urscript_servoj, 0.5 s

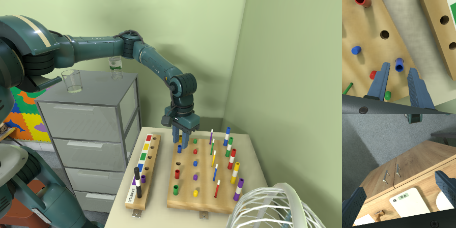R joints -7 118 34 124 128 -94 45, 306 -295 312, 0 0 -100, 0 100 0, 110. L joints 72 74 -84 106 -98 80 -81, 412 376 45, 0 -1 -100, -92 40 -1, 30. Torso joints 394. Base. Camera 568 -106 483, -31 78 -54, 93 38 2
servoj([-0.1180, 2.0667, 0.5938, 2.1613, 2.2283, -1.6319, 0.7940]) # right
rq_move(0) # right
servoj([1.2635, 1.2842, -1.4720, 1.8487, -1.7044, 1.3985, -1.4126]) # left
rq_move(187) # left
set_torso([0.394])
set_base([0.000, 0.000, 0.0000])

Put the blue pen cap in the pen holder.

servoj([1.2215, 1.2720, -1.4899, 1.8260, -1.7312, 1.3452, -1.4169]) # left
rq_move(203) # left
